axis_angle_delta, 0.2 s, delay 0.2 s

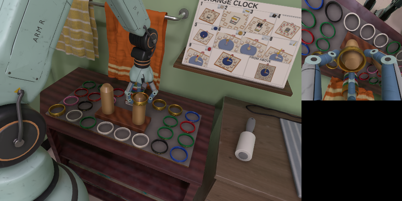R 418 -106 934, 0 0 -100, 1 100 0, 68, tips 0 -42 147, 37 21 147, -37 21 147. Base. Camera -165 -337 1411, 75 24 -62, 36 -93 8

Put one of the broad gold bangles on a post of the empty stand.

position: 0.0 0.0 -6.3; rotation: -0.31 -0.94 0.12 0.1; gripper: 5.3; thumb: 0.0 0.7 -0.1; index: -1.1 -0.6 -0.2; middle: 1.1 -0.6 -0.2
